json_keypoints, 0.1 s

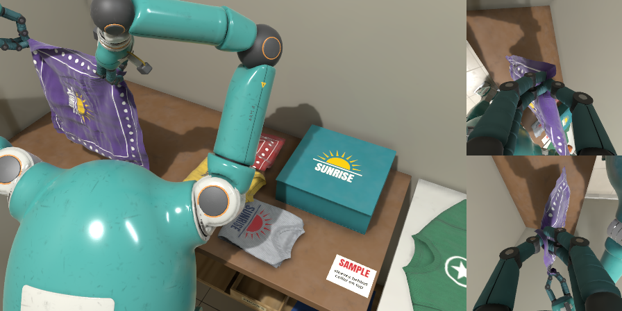R 266 23 406, 49 31 -81, -85 39 -36, 0, tips 0 -5 147, 12 7 148, -12 5 147. L 368 306 406, 56 -24 -79, 60 -54 59, 0, tips 0 7 145, 12 -3 146, -12 -2 147. Base. Camera -488 -357 897, 73 12 -68, 16 -99 0
{"right": {"points": [207.0, -14.1, 503.6, 274.3, 19.2, 409.5, 257.4, 27.0, 402.3], "thumb": [0.0, -4.8, 146.6], "index": [11.5, 6.9, 148.5], "middle": [-11.5, 4.7, 146.8]}, "left": {"points": [299.8, 334.3, 500.6, 373.5, 300.7, 411.5, 361.5, 311.5, 399.7], "thumb": [0.0, 7.3, 145.0], "index": [11.5, -3.4, 146.4], "middle": [-11.5, -2.2, 147.1]}, "base": [0.0, 0.0, 0.000]}

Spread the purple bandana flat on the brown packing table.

{"right": {"points": [206.9, -14.1, 503.6, 274.5, 19.1, 409.6, 257.2, 27.1, 402.2], "thumb": [0.0, 13.3, 136.9], "index": [11.5, -9.7, 140.3], "middle": [-11.5, -7.2, 140.6]}, "left": {"points": [299.8, 334.4, 500.6, 373.5, 300.7, 411.5, 361.5, 311.5, 399.7], "thumb": [0.0, -7.0, 138.0], "index": [11.5, 7.6, 141.1], "middle": [-11.5, 10.9, 140.5]}}
